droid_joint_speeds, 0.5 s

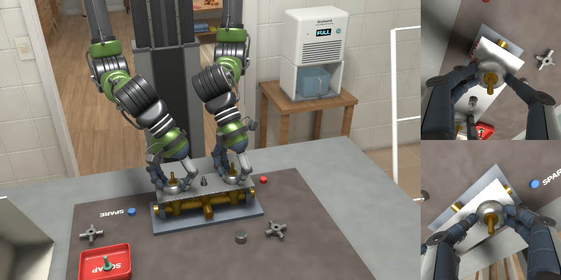R joints -11 13 94 27 -78 136, 576 -76 116, 0 -1 -100, -55 -83 1, 42, tips 0 -30 145, 12 29 146, -12 29 146. L joints -22 14 92 -28 -79 -134, 577 71 115, -1 0 -100, 91 42 -1, 41, tips 0 30 145, 12 -29 146, -12 -27 146. Torso joints 790. Base. Camera 1346 -132 693, -84 17 -51, 22 98 -4

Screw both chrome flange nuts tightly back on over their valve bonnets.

[-0.10, -0.05, 0.06, -0.50, 0.19, 0.79, 0.78, 0.000, -0.025, 0.006, 0.000, 0.020, 0.005, 0.000, 0.018, 0.004, 0.10, -0.05, 0.07, 0.50, 0.21, -0.79, 0.79, 0.000, 0.026, 0.007, 0.000, -0.020, 0.005, 0.000, -0.018, 0.005, 0.000, 0.000, 0.000, 0.000]
